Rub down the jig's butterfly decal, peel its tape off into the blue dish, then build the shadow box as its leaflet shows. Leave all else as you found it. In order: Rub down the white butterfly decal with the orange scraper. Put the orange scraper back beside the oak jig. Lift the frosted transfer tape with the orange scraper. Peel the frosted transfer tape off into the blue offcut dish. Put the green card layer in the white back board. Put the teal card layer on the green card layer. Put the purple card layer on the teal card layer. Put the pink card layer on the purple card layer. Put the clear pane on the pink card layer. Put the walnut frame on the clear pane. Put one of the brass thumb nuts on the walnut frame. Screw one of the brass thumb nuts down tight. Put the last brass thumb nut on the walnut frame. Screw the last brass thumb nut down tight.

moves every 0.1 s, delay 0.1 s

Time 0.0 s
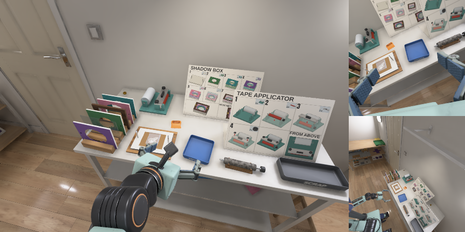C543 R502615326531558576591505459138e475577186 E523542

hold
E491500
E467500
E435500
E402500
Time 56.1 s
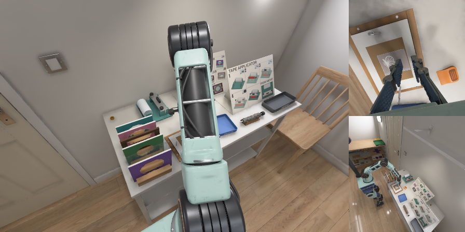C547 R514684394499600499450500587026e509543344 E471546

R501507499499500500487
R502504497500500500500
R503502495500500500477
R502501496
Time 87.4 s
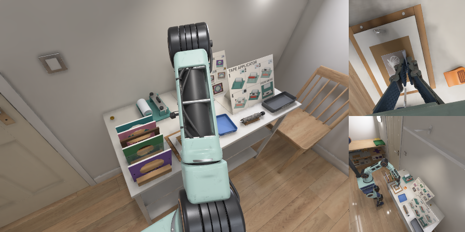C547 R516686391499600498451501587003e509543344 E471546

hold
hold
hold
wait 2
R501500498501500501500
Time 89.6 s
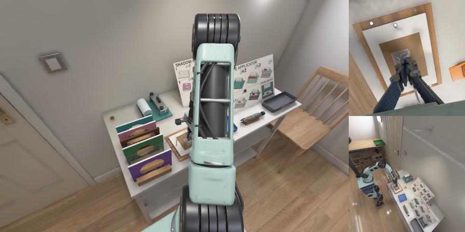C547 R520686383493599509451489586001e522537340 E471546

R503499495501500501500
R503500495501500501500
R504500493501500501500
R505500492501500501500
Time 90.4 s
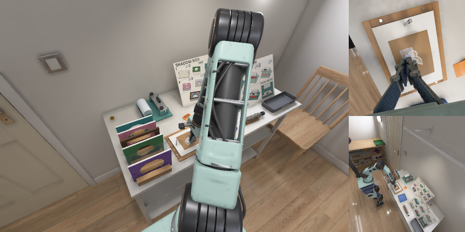C547 R523685379490598514452483586001e531535337 E471546

R504500494501500501500
R504500494
hold
hold
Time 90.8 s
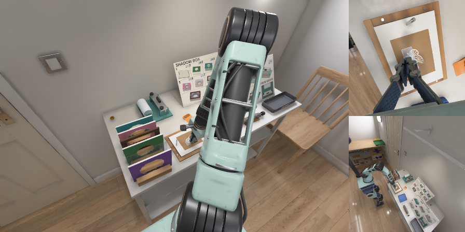C547 R524685377489598517452480585001e536535335 E471546

hold
R501500498501500500500
R503500495502500501500
R504500494502500501500
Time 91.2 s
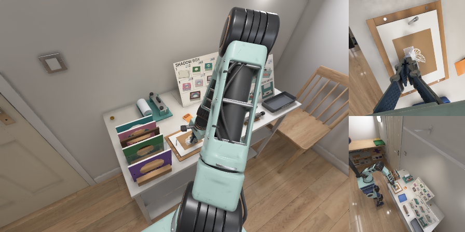C547 R524685377489598517452480585001e537534335 E471546

R504500493502500501500
R504500492502500502500
R505500491
R504499494502500501500
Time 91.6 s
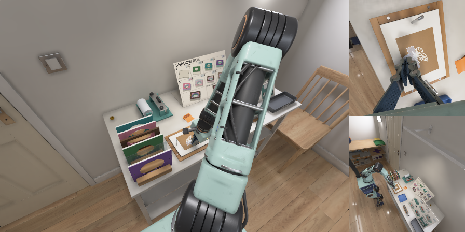C547 R526685374487597520452476585001e544535332 E471546

R503500494502500501500
R504500493502500502500
R505499492502500502500
R505499492502500501500
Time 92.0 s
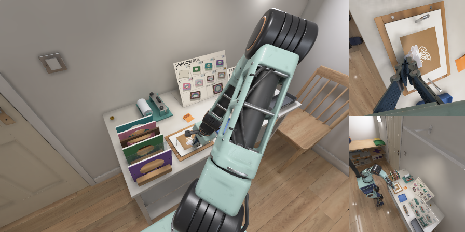C547 R527685372485596524453472583001e551535329 E471546

R504500494502500501500
R504500493502500501500
R504500492502501501500
R505500492502501502500
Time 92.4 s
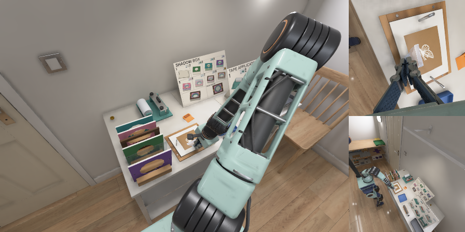C547 R528685369483595527453468582001e558536325 E471546

R504500494502500502500
R504500494502500501500
R504499493502500501500
R503499494502500501500
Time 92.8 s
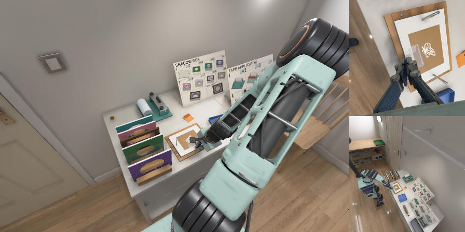C547 R530685367481593530454464582001e565537321 E471546

R503500495502500501500
R503500495502500502500
R503500494502500502500
R504500494503500501500
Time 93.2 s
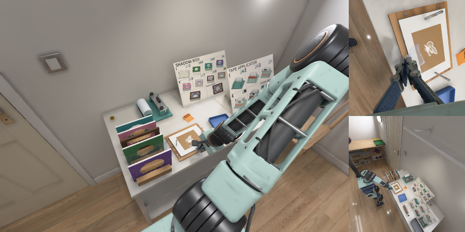C547 R532684364479592533455461581001e571539317 E471546

R503499494503500501500
R504499494502500502500
R503500494502500502500
R503500494502500501500
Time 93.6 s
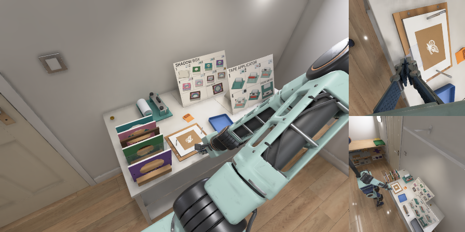C547 R533684362477590536456457579001e577541312 E471546

R503500495502500501500
R502500497
hold
hold
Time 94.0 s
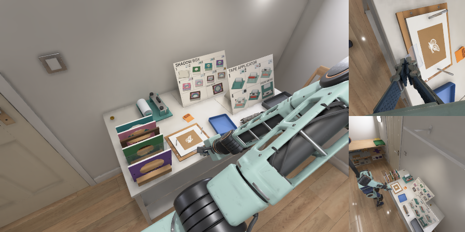C547 R534684360476589539457454578001e581543308 E471546

R500486500
R501471501500499499500
R505461507499494496500
R509459515498488493500
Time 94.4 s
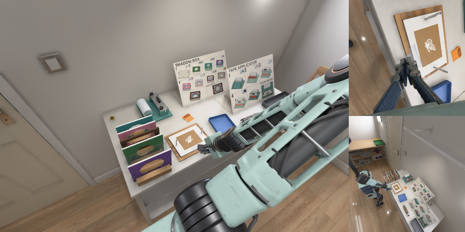C547 R534678359477589539456455578001e577536304 E471546

R517463523497478485500
R524467529497469478500
R526474531499466474500
R528480531501465472500
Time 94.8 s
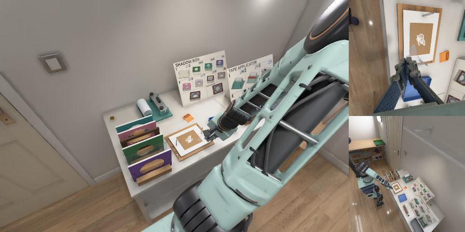C547 R542662368485595529426470560001e555520303 E471546

R526486531503466472500
R524492531504468473500
R521496529505472475500
R518499526504477478500
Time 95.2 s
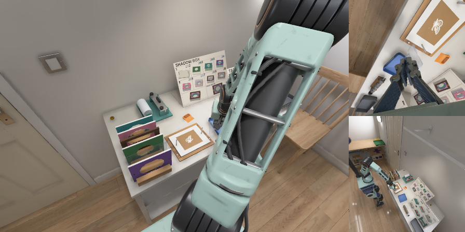C547 R553656382508595532401504514001e539517311 E471546

R515500522504480481500
R514501523504481481500
R514502524504481480500
R514502525504482480500e448526531
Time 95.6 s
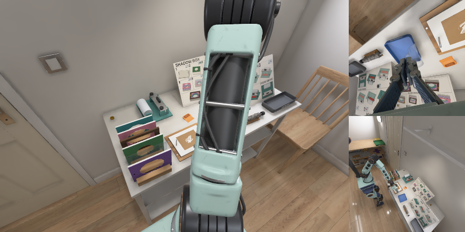C547 R560656392523587543407533483001e520521322 E471546

R516505528504481477500e444538536
R519510533504478473500e434559543
R518516537505475469500e436578545
R517525538505474467500e455588542
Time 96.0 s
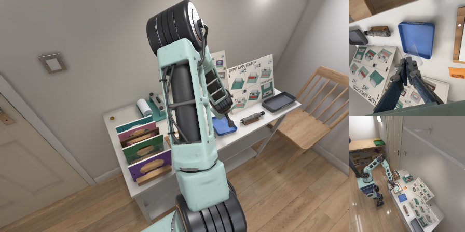C547 R568659404535575556431561461001e498537337 E471546

R514525529504479472500e478574531
R508514513503490485500e490541515
R503503502502497495500e495514504
hold
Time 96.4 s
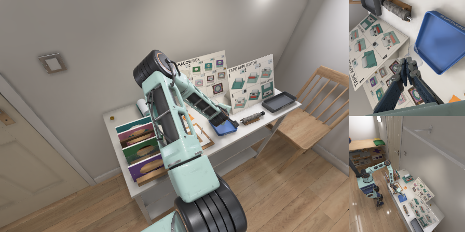C547 R574668416541558570470581450001e487564350 E471546

R500501500
hold
hold
R501501500
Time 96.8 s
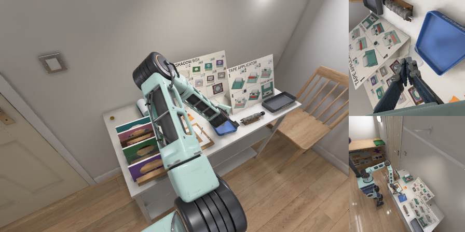C547 R574667416541558571471582450001e486565350 E471546

hold
hold
hold
R503516499
R505531497499500500500
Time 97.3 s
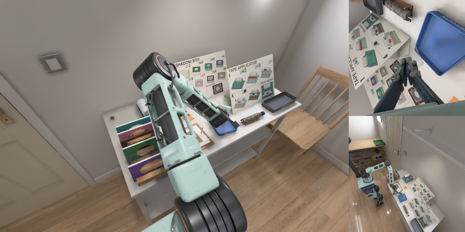C547 R574668417541557571471582450001e486565350 E471546

R504533495496500502500
R500525494493500504500
R498520492487501508500
R497517492483501510510
